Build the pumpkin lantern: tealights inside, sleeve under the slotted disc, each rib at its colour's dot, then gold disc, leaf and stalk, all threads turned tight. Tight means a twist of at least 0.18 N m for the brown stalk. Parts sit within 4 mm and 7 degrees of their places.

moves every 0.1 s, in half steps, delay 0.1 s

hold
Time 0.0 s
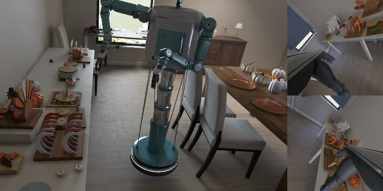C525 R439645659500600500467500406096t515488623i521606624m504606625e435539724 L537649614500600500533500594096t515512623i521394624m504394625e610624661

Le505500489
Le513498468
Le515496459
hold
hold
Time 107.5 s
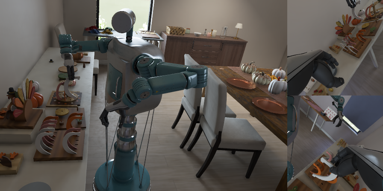C525 R406631573506600500530499405001t515539624i524554626m506555625e383612663 L481639463499600500600501490042t515482624i524424626m507425625e568584490

R448492623500484500500
R443496619500484500500
R436500615499484502500
R430500614499484502500
R424502612499484502500
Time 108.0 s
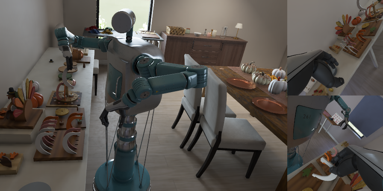C525 R392629604504600500543498410001t515539624i524554626m506555625e394608690 L481639463499600500600501490042t515482624i524424626m507425625e568584490

R420506607498484501500
R412510603498484501500
R410512598499484502500
R404516594499484502500e497496497
R403522592499484502500e486498484
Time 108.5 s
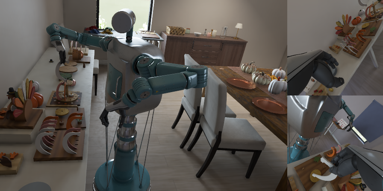C525 R372631631503600498556496417001t515539624i524554626m506555625e400606697 L481639463499600500600501490042t515482624i524424626m507425625e568584490

R402530588499486502500
R408540581501490502500
R433558563501494502500
R463576544
R490600528
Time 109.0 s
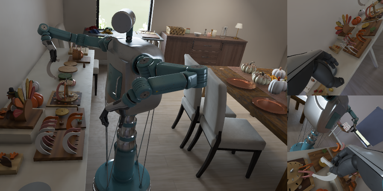C525 R350643651503600496563495423001t515539624i524554626m506555625e395609691 L481639463500600500600500490042t515482624i524424626m507425625e568584490

R506618518
R515626514
R515622514
R513598512
R510570509
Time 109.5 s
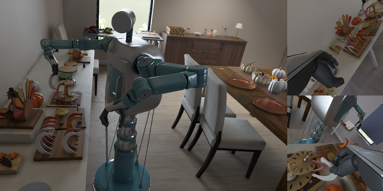C525 R353671655503600497563496423001t515539624i524554626m506555625e399617694 L481639463500600500600500490042t515482624i524424626m507425625e568584490

R505540503
R502520501
hold
hold
hold
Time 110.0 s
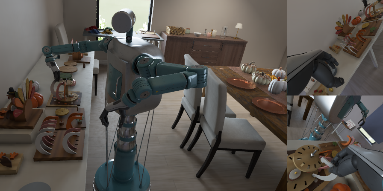C525 R354678656502600497563496423001t515539624i524554626m506555625e400619693 L481639463500600500600500490042t515482624i524424626m507425625e568584490

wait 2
R499502502498502501500
R501504504
R503504505498502501500
R501504502
R500508500
R500512500e497498497
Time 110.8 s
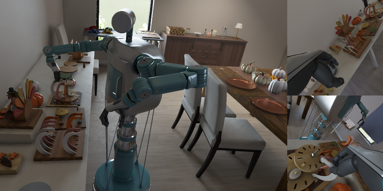C525 R354679656501600495562496422001t515539624i524554626m506555625e401619694 L481639463500600500600500490042t515482624i524424626m507425625e568584490

R500510500
hold
hold
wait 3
R500502500
R500508500
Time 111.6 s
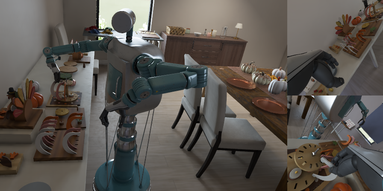C525 R354681656501600495562496422001t515539624i524554626m506555625e400619694 L481639463500600500600500490042t515482624i524424626m507425625e568584490

R500512500i498494498m500494497
R500512500
R500510500
R500508500
hold
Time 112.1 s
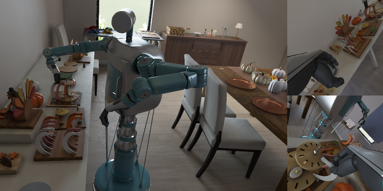C525 R354684656501600495562496422000t515539624i523554626m506554625e400620693 L481639463500600500600500490042t515482624i524424626m507425625e568584490

R500500500
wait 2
R500498500t500505499i500497499m500497499
Rt500501500i500499500m500499500
R500496500t500499500i500501500m500501500
Rt500499500i499502500m500502500
Rt500498500i499503500m500503500
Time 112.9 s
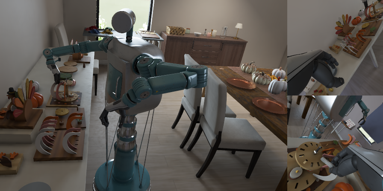C525 R354683656501600495562496422003t514537625i523555626m507556626e400620694 L481639463500600500600500490042t515482624i524424626m507425625e568584490

R500494500t500498500i500503500m500503500
R501476498t500496500i500505500m500504500
R505456491i501504500
R522444463500504500500t501498500
R541446430501508498500
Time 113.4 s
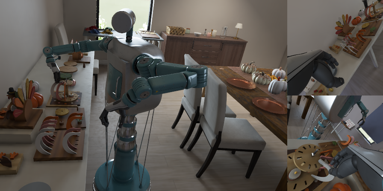C525 R356675653501600495562496421013t514533625i523561626m507561626e401616696 L481639463500600500600500490042t515482624i524424626m507425625e568584490

R559458404503512497500
R564470391503514497500
R568480386503516497500
R569486382501518496500e490506489
R569492382501518496500
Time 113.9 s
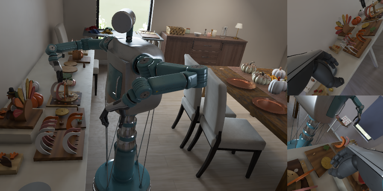C525 R370668629503600499552497415013t515533625i524561626m507561626e402615697 L481639463500600500600500490042t515482624i524424626m507425625e568584490

R569494382501518498500
R569498382503518497500
R568500384503520497500
R568504384501520496500
R568504384501518496500
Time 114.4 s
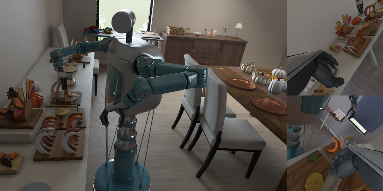C525 R388667598505600501538499407013t515533625i524561626m507561626e395624684 L481639463500600500600500490042t515482624i524424626m507425625e568584490

R568508384501518496500
R568510384501518496500
R568514384501518496500
R567516388501518496500e495532389
R563522395501514498500
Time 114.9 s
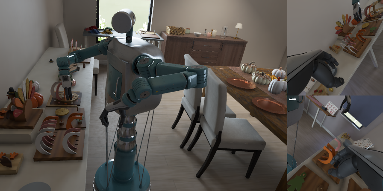C525 R407670565509600502521500402013t515533625i524561626m507561626e390635657 L481639463500600500600500490042t515482624i524424626m507425625e568584490

R554528407501510498500
R535536439
R518538472
R504526493
hold
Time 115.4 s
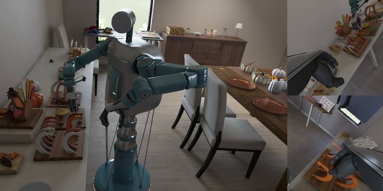C525 R415677551510600502517500401013t515533625i524561626m507561626e393640643 L481639463500600500600500490042t515482624i524424626m507425625e568584490

hold
hold
hold
hold
hold
R500512500
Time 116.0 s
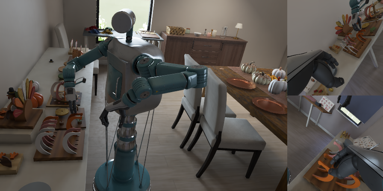C525 R415678551510600501517500401013t515533625i524561626m507561626e393640644 L481639463500600500600500490042t515482624i524424626m507425625e568584490

R500524500
R500530500
R500526500
R500516500
R500506500502502501500
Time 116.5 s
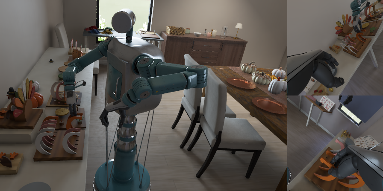C525 R415684551510600502517500401013t515533625i524561626m507561626e395643644 L481639463500600500600500490042t515482624i524424626m507425625e568584490

hold
hold
hold
Rt500502500i500498500m500499500
Rt500507500i500493500m500494500
hold
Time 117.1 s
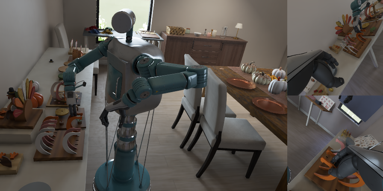C525 R415684551510600502516501401009t515535625i524559626m507559626e395643644 L481639463500600500600500490042t515482624i524424626m507425625e568584490

Rt500507499i500492499m500494499
Rt500503499
R500496500t500507498i499497499
R498486499t501511496i499496498m499497498
R498484499t501514495i499495497m499495497
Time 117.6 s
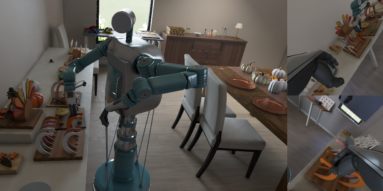C525 R415683551510600502516501401001t515539625i524554626m507555626e394642644 L481639463500600500600500490042t515482624i524424626m507425625e568584490

hold
Rt501511496i498494498
hold
hold
R498474499
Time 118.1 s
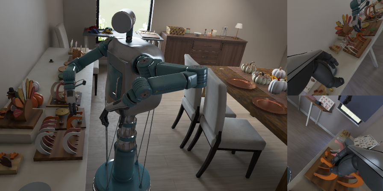C525 R415682551510600502516501401000t515539624i524555626m506555625e394642644 L481639463500600500600500490042t515482624i524424626m507425625e568584490

R494446498
R489412501
R488392513
R484390543
R482402576499500502500
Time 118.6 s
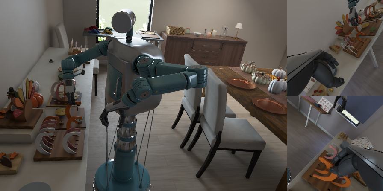C525 R412660554509600502516500401000t515539624i524555626m506555625e388632644 L481639463500600500600500490042t515482624i524424626m507425625e568584490

R477420600
R474436613498498501500
R470448620499498502500
R467456624499500502500
R461464624499500502500e536446636
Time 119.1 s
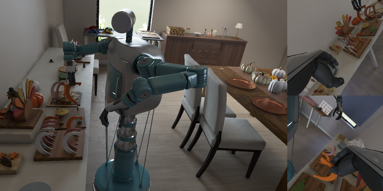C525 R405643583507600500516499401000t515539624i524555626m506555625e389622673 L481639463499600500600501490042t515482624i524424626m507425625e568584490

R455468622
R447472620499500502500
R441476619499500502500
R433480617499500502500
R428482613499500502500
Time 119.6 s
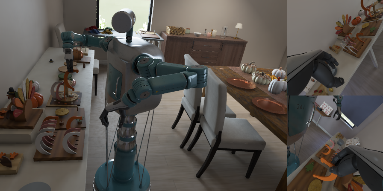C525 R392636614505600499516498401000t515539624i524555626m506555625e406604704 L481639463499600500600501490042t515482624i524424626m507425625e568584490

R421486609499500502500
R416488606499500502500
R411494600499500504500
R406498595
R401504591
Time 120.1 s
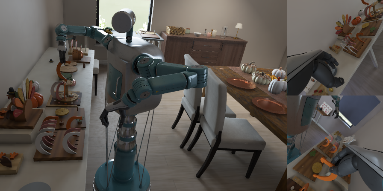C525 R370633642503600497516496401000t515539624i524555626m506555625e416594711 L481639463499600500600501490042t515482624i524424626m507425625e568584490

R398510587501498502500
R397518582501500504500
R403530575
R429548556
R460568533
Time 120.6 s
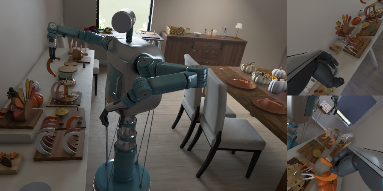C525 R345640663501600495516495401000t515539624i524555626m506555625e405605703 L481639463500600500600500490042t515482624i524424626m507425625e568584490

R491594516e503510503
R511616507
R519628505
R522624504
R518602503
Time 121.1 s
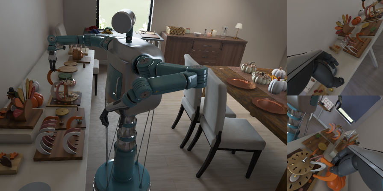C525 R348668665501600497516497401000t515539624i524555626m506555625e408609704 L481639463500600500600500490042t515482624i524424626m507425625e568584490

R512572501
R506540500
R502518499
R500506500
hold
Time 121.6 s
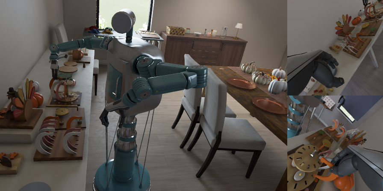C525 R350678665501600497516497401000t515539624i524555626m506555625e408612704 L481639463500600500600500490042t515482624i524424626m507425625e568584490

hold
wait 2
R501502502498502499500
R503504505497506497500
R503504505
R501506502498502499500
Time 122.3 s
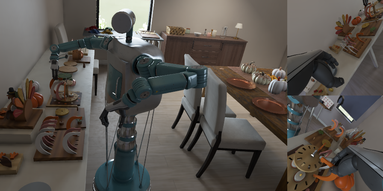C525 R350679666502600495513495401000t515539624i524555626m506555625e408612704 L481639463500600500600500490042t515482624i524424626m507425625e568584490

R500510500
R500512500
R500508500
hold
hold
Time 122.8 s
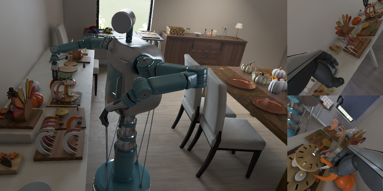C525 R350681666502600495513495401000t515539624i524555626m506555625e408613704 L481639463500600500600500490042t515482624i524424626m507425625e568584490

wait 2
R500502500
hold
R500506500
R500510500
R500514500
R500512500
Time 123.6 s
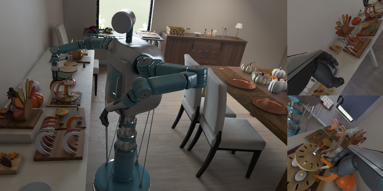C525 R350683666502600495513494401000t515539624i524555626m506555625e408614704 L481639463500600500600500490042t515482624i524424626m507425625e568584490

hold
R500502500
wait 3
Rt501506499i499496499m500498499
R500498500t500499500i500499500m500499500
Ri500501500m500501500
R500498500t500499500i500502500m500502500
Rt500499500i500503500m500503500
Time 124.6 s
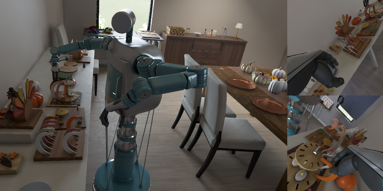C525 R350683666502600495513495401003t515537625i524555626m506556625e408614703 L481639463500600500600500490042t515482624i524424626m507425625e568584490

R500494500t500498500i500503500m500503500
R501476498t500496500i500505500m500504500
R505456491i500503500m500502500
R518448463
R533448432
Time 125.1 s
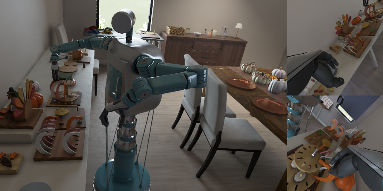C525 R352676663501600495513495401012t514533625i524561626m506561625e409610706 L481639463500600500600500490042t515482624i524424626m507425625e568584490

R546456405501500498500
R552464392
R553474386501498498500
R554478384501498498500
R556482383
